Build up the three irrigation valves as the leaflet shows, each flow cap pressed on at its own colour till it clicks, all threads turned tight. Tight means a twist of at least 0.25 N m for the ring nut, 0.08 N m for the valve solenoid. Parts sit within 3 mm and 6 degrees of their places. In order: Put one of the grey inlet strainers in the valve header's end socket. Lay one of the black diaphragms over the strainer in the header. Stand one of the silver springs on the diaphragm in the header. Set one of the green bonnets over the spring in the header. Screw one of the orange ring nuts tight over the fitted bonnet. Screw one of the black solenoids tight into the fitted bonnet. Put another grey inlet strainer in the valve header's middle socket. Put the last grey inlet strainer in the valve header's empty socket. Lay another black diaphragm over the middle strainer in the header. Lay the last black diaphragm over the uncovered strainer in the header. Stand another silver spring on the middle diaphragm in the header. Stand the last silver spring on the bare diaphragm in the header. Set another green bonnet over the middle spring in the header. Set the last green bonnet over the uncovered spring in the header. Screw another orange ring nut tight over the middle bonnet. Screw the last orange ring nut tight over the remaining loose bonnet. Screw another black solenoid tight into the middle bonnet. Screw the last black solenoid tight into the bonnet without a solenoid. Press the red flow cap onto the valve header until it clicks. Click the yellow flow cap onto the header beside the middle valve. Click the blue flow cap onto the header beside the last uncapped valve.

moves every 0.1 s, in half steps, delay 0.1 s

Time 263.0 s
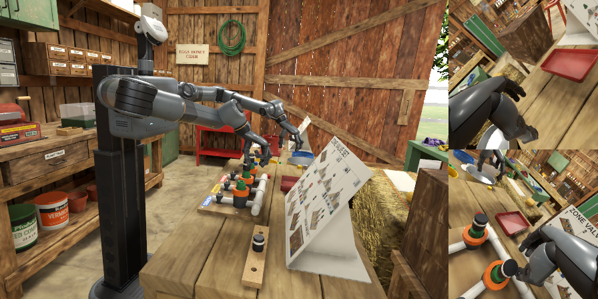C514 R532573485500600500598500520036t512521623i526574625m506573624r487540567e445511415 L588574572500600501415500553070t517497624i527410625m506410625r487460567e493517635

R490500535t505497501
R504500536t506501501 L501502504
R519500530t506505500
R531502520t504508500
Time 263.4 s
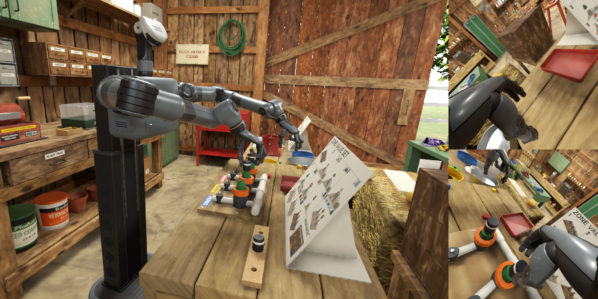C514 R530573492500600500598500520046t516511624i526574625m506573624r487540567e450512417 L587574572501600501415500553070t517497624i527410625m506410625r487460567e492517635

R534502500t502511499 L503500499
R531500484t500510499 L501500496
R521500471t498508499
R509502463t496504500
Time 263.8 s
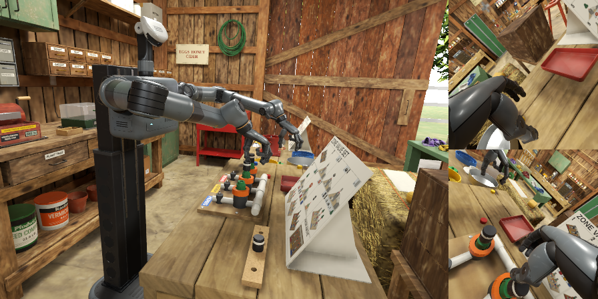C514 R537573492500600500598500520033t522524623i526574625m506573624r487540567e452513419 L588574573500600500415500553070t517497624i527410625m506410625r487460567e492517636

R493502461t495500500 L499498496
R479502469t494496501
R470504483t495493501
R465504498t497490501
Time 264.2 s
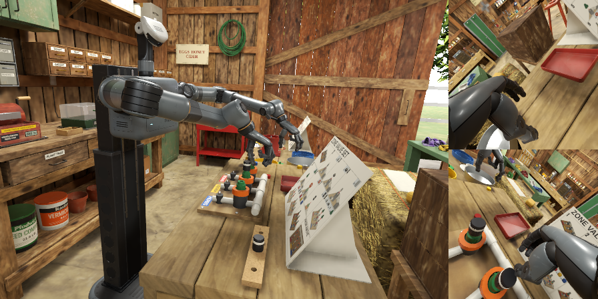C514 R536573486500600500598500520028t516529622i526574625m506573624r487540567e447512415 L588574572500600500415500553070t517497624i527410625m506410625r487460567e493517635

R467502516t500489501e491494495 L497500503
R475500529t502490501
R489500536t505494501
R503502537t507499501
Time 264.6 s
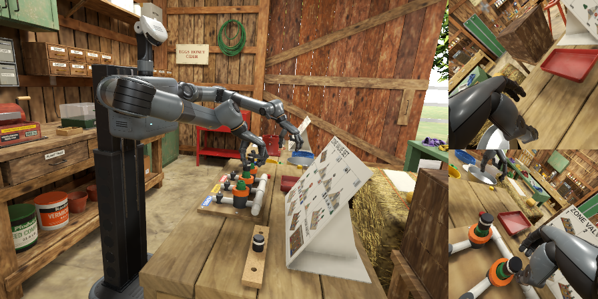C514 R529573488500600500598500520042t511515623i526574625m506573624r487540567e447512415 L587574572501600501415500553070t517497624i527410625m506410625r487460567e493517635

R519502528t507504501 L501500504
R530502517t505508500 L501500503
R532500501t502511500 L503500499
R531500486t500511499
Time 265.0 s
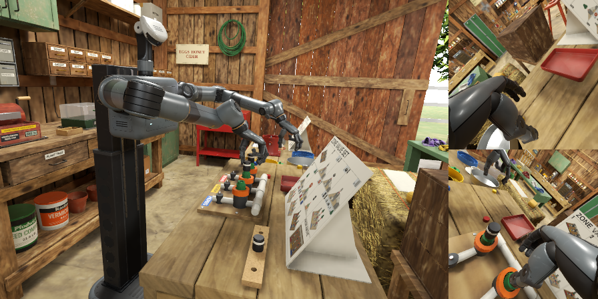C514 R533574494500600500598500520044t520513624i526574625m506573624r487540567e452513419 L587574573501600500415500553070t517497624i527410625m506410625r487460567e492516636

R523500472t497509499
R511502464t495505499
R493502461t494501500 L499500496
R479502465t495497500 L498498495
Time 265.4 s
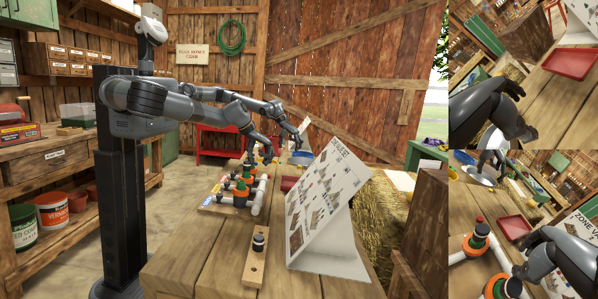C514 R538573489500600500598500520030t520527623i526574625m506573624r487540567e450512417 L588574573500600500415500553070t517497624i527410625m506410625r487460567e492517635

R465494473t496493501
R456488482t497490501e463484478 L498498499
R459496508t499490501e484490492
R469508533t501495500 L499498504
